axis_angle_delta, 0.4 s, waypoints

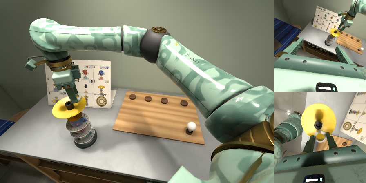R 550 -85 288, -1 1 -100, 95 -32 -1, 40. L 386 278 469, 70 -48 -53, -56 -83 1, 110. Base. Head -39 40. Camera 134 -53 598, 59 -48 -64, -63 -78 0

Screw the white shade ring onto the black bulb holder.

right position: 1.0 2.6 -0.7; rotation: 0.59 -0.52 -0.62 0.1; gripper: 3.0
left position: 0.0 0.0 0.0
base: 0.0 0.0 0.0
